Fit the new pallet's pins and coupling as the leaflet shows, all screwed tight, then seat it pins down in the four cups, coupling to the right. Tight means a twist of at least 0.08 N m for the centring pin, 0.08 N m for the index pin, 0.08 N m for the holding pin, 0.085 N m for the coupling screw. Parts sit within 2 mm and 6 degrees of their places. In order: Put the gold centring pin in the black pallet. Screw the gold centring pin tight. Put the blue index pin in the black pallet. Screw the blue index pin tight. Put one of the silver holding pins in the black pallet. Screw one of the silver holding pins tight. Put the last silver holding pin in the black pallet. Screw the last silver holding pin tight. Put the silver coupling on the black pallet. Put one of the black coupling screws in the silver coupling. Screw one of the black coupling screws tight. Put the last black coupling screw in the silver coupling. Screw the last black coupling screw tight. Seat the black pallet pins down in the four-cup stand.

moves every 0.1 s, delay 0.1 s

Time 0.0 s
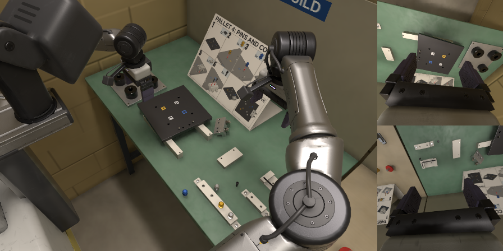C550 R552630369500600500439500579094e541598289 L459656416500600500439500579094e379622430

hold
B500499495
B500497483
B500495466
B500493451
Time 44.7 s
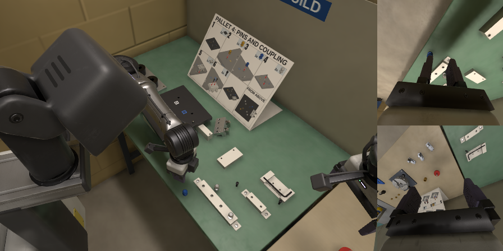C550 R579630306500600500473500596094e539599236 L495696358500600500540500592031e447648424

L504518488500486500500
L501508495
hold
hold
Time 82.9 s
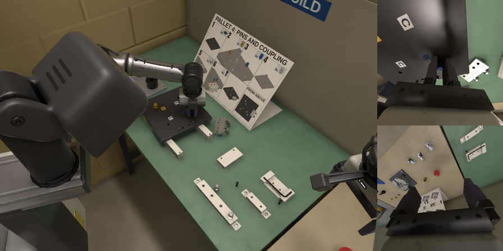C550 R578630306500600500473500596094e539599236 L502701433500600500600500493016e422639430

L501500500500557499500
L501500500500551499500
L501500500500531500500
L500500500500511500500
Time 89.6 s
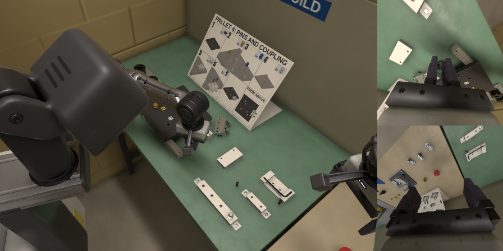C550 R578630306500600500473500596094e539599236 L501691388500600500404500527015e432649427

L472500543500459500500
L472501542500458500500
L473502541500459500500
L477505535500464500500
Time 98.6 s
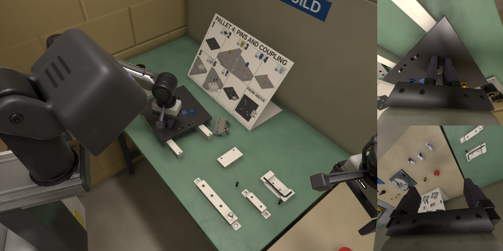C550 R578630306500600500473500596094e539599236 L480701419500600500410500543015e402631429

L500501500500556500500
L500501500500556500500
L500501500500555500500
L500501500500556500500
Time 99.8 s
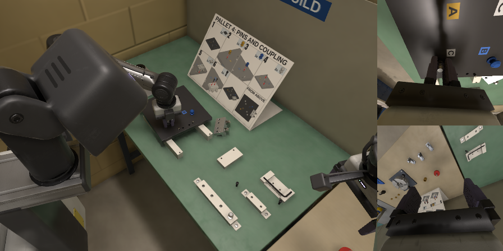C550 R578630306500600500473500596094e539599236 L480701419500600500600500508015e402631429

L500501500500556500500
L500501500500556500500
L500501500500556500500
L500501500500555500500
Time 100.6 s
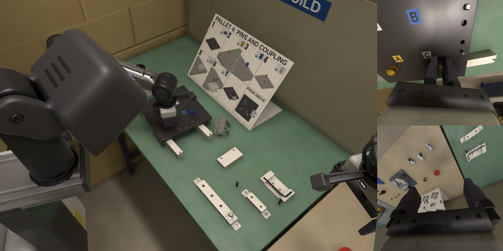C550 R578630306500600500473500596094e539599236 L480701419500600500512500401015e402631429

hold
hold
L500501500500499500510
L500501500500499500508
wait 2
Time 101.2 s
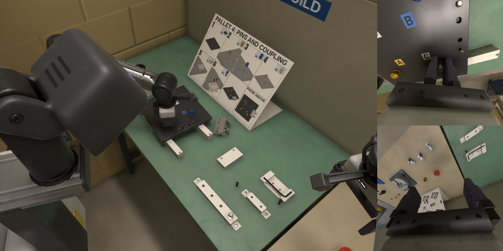C550 R578630306500600500473500596094e539599236 L480701419500600500510500401015e402631429

hold
hold
L500500500500496500500
L500500500500477500500
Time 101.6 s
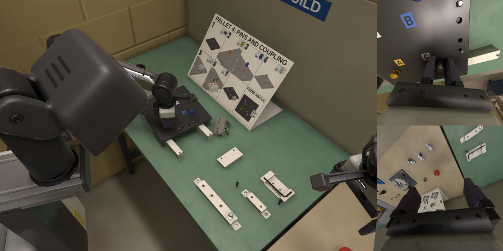C550 R578630306500600500473500596094e539599236 L480701419500600500511500401023e402631429

L500500500500456500500
L500500500500446500500
L500499500500445500500
L500499500500444500500
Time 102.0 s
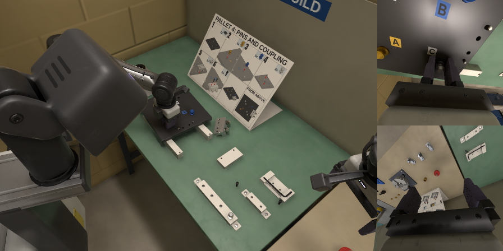C550 R578630306500600500473500596094e539599236 L479701419500600500576500435023e402631429

L500500500500444500500
L500500500500444500500
L500500500500444501500
L500500500500445501500
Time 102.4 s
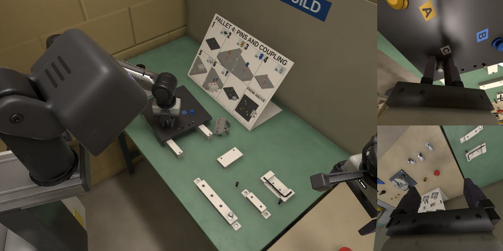C550 R578630306500600500473500596094e539599236 L479701419500600500600500502023e402631429

L500500500500445500500
L500500500500444500500
L500500500500444500500
L500500500500445500500
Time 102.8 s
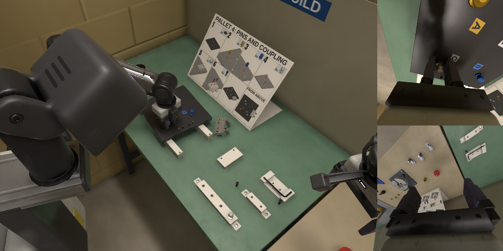C550 R578630306500600500473500596094e539599236 L479701419500600500557500582023e402631429

L500500500500445500500
L500500500500444500500
L500500500500444500500
L500500500500445500500
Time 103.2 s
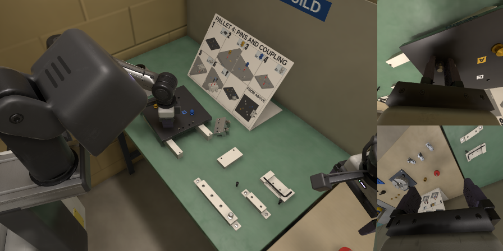C550 R578630306500600500473500596094e539599236 L479701419500600500477500597023e402631429

L500500500500445500500
L500500500500444500500
L500500500500444500500
L500500500500444500500
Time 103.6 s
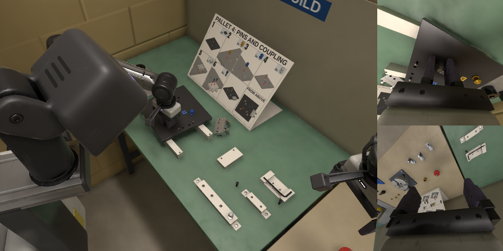C550 R578630306500600500473500596094e539599236 L479701419500600500413500549023e402631429

L500500500500444500500
L500500500500445500500
L500500500500445500500
L500500500500444500500
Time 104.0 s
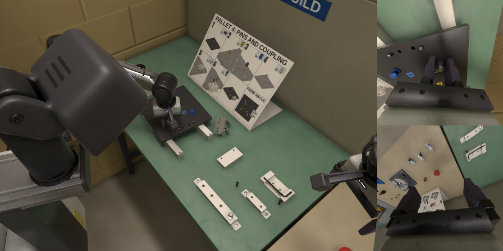C550 R578630306500600500473500596094e539599236 L479701419500600500402500478023e402631429

L500500500500448500500
L500500500500468500500
L500500500500489500500
L500500500500498500500
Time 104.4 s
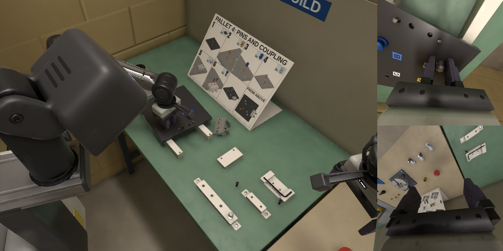C550 R578630306500600500473500596094e539599236 L479701419500600500432500427023e402631429

L500500500500500500477
hold
hold
hold
hold
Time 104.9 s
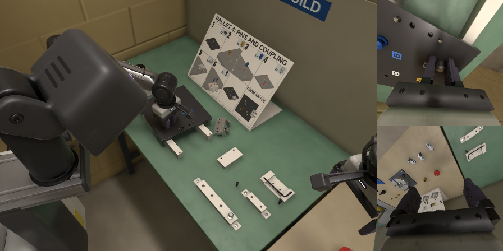C550 R578630306500600500473500596094e539599236 L479701419500600500432500427019e402631429

hold
L500500500500504500500
L500500500500523500500
L500500500500544500500
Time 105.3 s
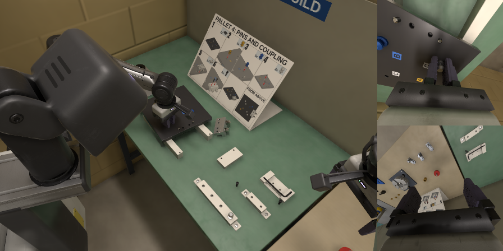C550 R578630306500600500473500596094e539599236 L479701419500600500430500428015e402631429

L500500500500554500500
L500500500500555500500
L500500500500555500500
L500500500500556500500
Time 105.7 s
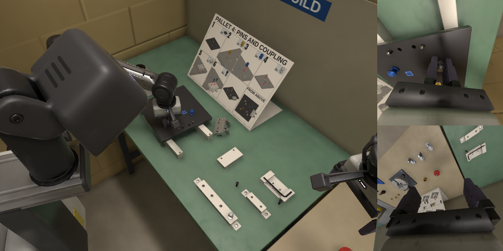C550 R578630306500600500473500596094e539599236 L480701419500600500400500503015e402631429

L500500500500556500500
L500500500500556500500
L500501500500556500500
L499501500500555500500
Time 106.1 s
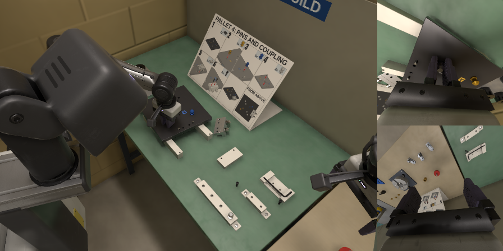C550 R578630306500600500473500596094e539599236 L480701419500600500428500569015e402631429

L499501500500555500500
L499501500500556500500
L499501500500556500500
L499501500500556500500
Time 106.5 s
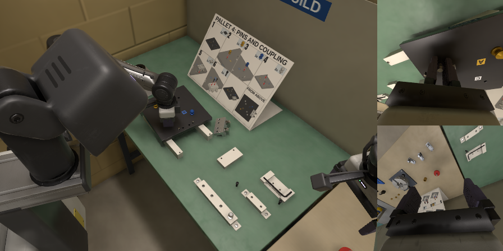C550 R579630306500600500473500596094e539599236 L480701419500600500503500600015e402631429

L499501500500556500500
L499501500500556500500
L499501500500555500500
L499501500500555500500
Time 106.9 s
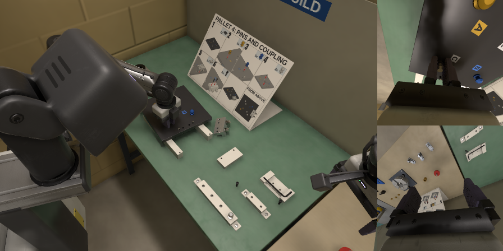C550 R579630306500600500473500596094e539599236 L480701419500600500583500557015e402631429

L499501500500556500500
L499501501500556500500
L500501501500556500500
L500501501500556500500
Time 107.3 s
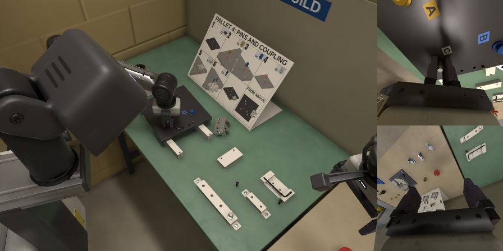C550 R579630306500600500473500596094e539599236 L479701419500600500597500477015e402631429

L500501501500555500500
L500501501500555500500
L500501501500556500500
L500501500500552500500
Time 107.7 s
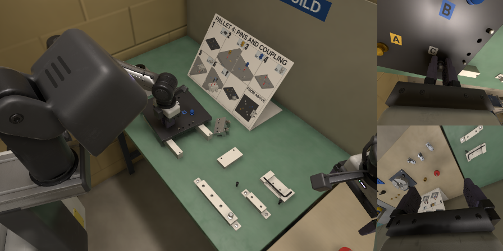C550 R578630306500600500473500596094e539599236 L479701419500600500557500418015e402631429

L500501500500532500500
L500501500500512500500
hold
hold
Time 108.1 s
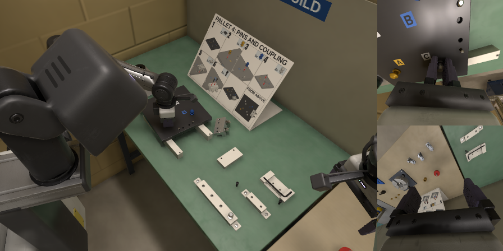C550 R578630306500600500473500596094e539599236 L479701419500600500510500401015e402631429

L500501500500499500510
L500501500500499500508
hold
hold
L500500500
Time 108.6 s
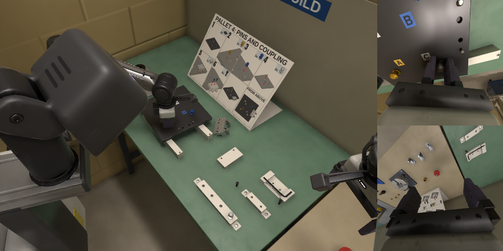C550 R578630306500600500473500596094e539599236 L479702419500600500511500401023e402631429

hold
L500499500500496500500
L500500500500477500500
L500500500500456500500
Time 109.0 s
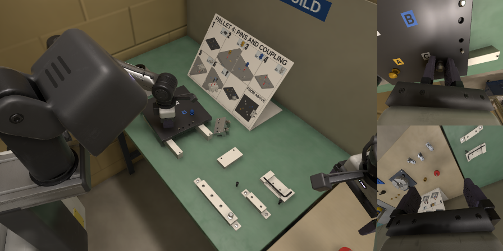C550 R578630306500600500473500596094e539599236 L479701419500600500517500402023e402631429

L500500500500446500500
L500500500501445500500
L501500500501445500500
L501500500500444500500
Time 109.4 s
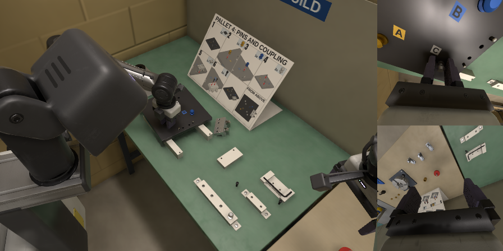C550 R578630306500600500473500596094e539599236 L479702419500600501582500443023e402631429

L500500500500444500500
L499499500500444500500
L500499500500445500500
L500500500500445500500
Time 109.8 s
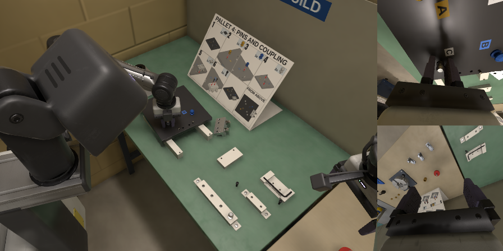C550 R578630306500600500473500596094e539599236 L479701419500600500595500533023e402631429

L500501500500444500500
L500500500500444500500
L500500500500444500500
L500500500500445500500
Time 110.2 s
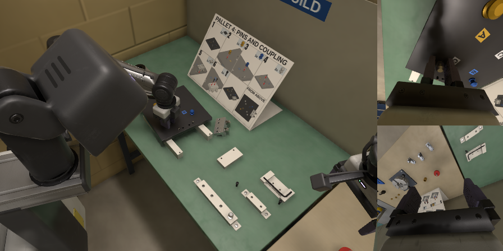C550 R578630306500600500473500596094e539599236 L479701419500600500539500592023e402632429

L500500500500444500500
L500500500500444500500
L500500500500445500500
L500500500500445500500
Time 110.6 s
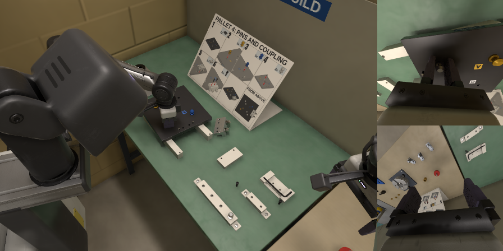C550 R578630306500600500473500596094e539599236 L479701419500600500468500595023e402632429

L500499500500444500500
L500499500500444500500
L500500500500444500500
L500500500500444500500
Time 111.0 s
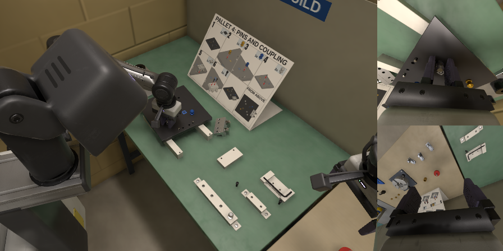C550 R578630306500600500473500596094e539599236 L479701419500600500404500530023e402632429

L500500500500445500500
L500500500500445500500
L500500500500444500500
L500500500500448500500
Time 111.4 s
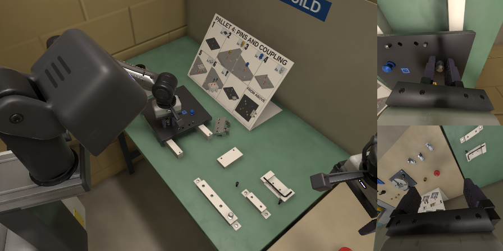C550 R578630306500600500473500596094e539599236 L479701419500600500414500449023e402632429

L500500500500467500500
hold
hold
L500500500501500500477
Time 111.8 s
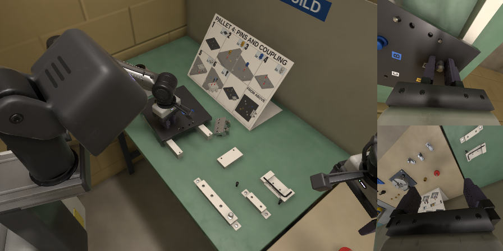C550 R578630306500600500473500596094e539599236 L479701419500600500432500427023e402632429

hold
hold
hold
hold
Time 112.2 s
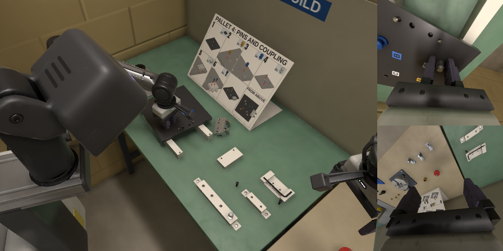C550 R578630306500600500473500596094e539599236 L479701419500600501432500426016e402632429

hold
L500500500500504500500
L500500500499523500500
L500500500499544500500
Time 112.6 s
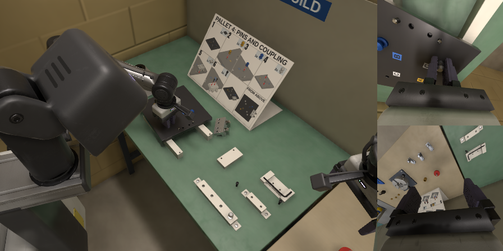C550 R578630306500600500473500596094e539599236 L479701419500600500428500431015e402632429

L500500500500554500500
L500500500500556500500
L500500500500556500500
L500500500500556500500
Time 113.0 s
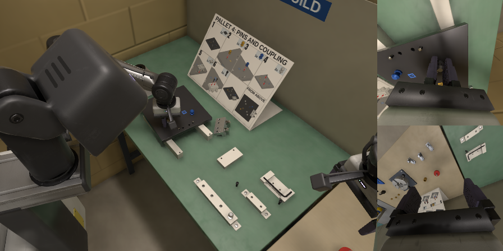C550 R578630306500600500473500596094e539599236 L480701419500600500401500514015e402631429

L500500500500556500500
L500500500500555500500
L500500500500555500500
L500500500500556500500
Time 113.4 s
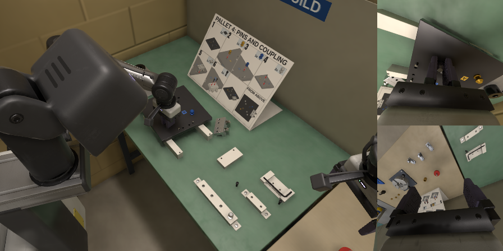C550 R578630306500600500473500596094e539599236 L480701419500600500435500576015e402631429

L500500500500556500500
L500500500500556500500
L500500500500555500500
L500500500500555500500
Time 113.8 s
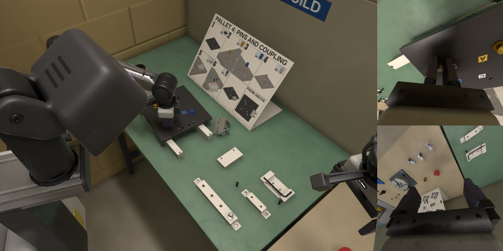C550 R578630306500600500473500596094e539599236 L480701419500600500513500599015e402632429

L500500500500556500500
L500500500500556500500
L500500500500556500500
L500500500500556500500
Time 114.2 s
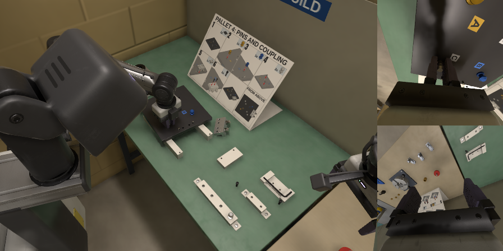C550 R578630306500600500473500596094e539599236 L480701419500600500588500548015e402632429

L500500500500556500500
L500500500500556500500
L500500500500555500500
L500500500500555500500
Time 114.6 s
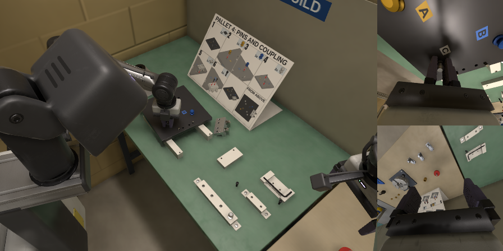C550 R578630306500600500473500596094e539599236 L479701419500600500597500477015e402632429

L500500500500556500500
L500500500500556500500
L500500500500556500500
L500500500500552500500
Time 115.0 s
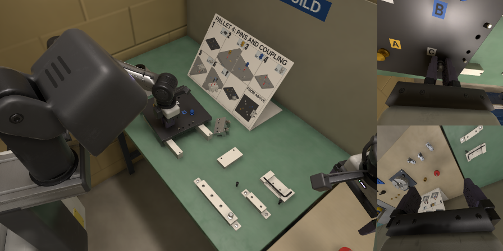C550 R578630306500600500473500596094e539599236 L479701419500600500548500412015e402632429

L500500500500532500500
L500500500500512500500
hold
hold
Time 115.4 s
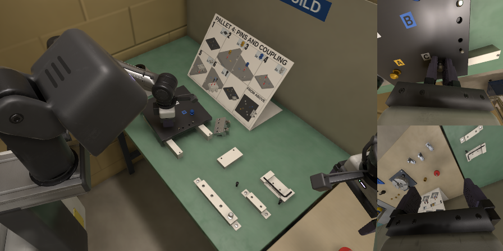C550 R578630306500600500473500596094e539599236 L479701419500600500510500401015e402632429

L500500500500499500510
L500500500500499500508
hold
hold
L500500500500496500500
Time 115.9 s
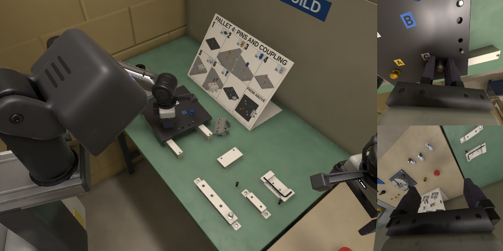C550 R578630306500600500473500596094e539599236 L479701419500600500511500401025e402632429

L500500500500477500500
L500500500500457500500
L500500500500447500500
L500500500500444500500
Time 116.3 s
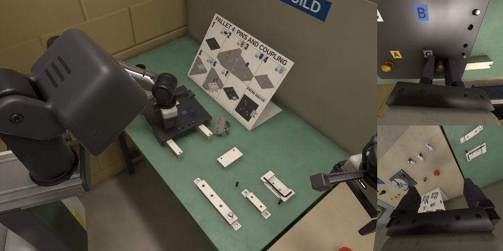C550 R578630306500600500473500596094e539599236 L479701419500600500543500410023e402632429

L500500500500444500500
L500500500500445500500
L500500500500444500500
L500500500500444500500
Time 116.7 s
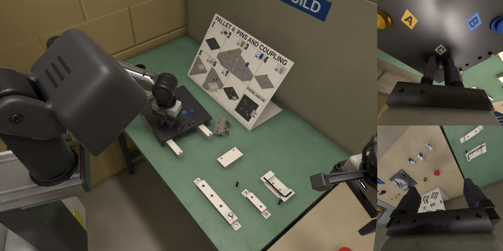C550 R578630306500600500473500596094e539599236 L479701419500600500598500481023e402632429

L500500500500444500500
L500500500500445500500
L500499500500445500500
L500499500500444500500
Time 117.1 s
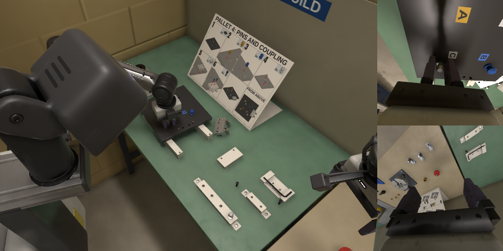C550 R578630306500600500473500596094e539599236 L479701419500600500580500560023e402632429

L500500500500444500500
L500500500500444500500
L500500500500444500500
L500500500500445500500
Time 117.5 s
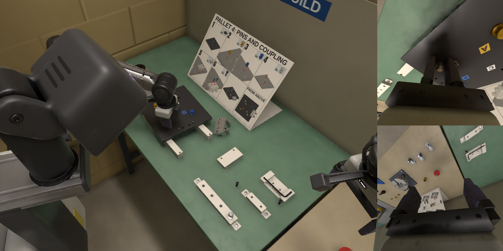C550 R578630306500600500473500596094e539599236 L479701419500600500519500598023e402632429

L500500500500445500500
L500500500500444500500
L500500500500444500500
L500500500500444500500
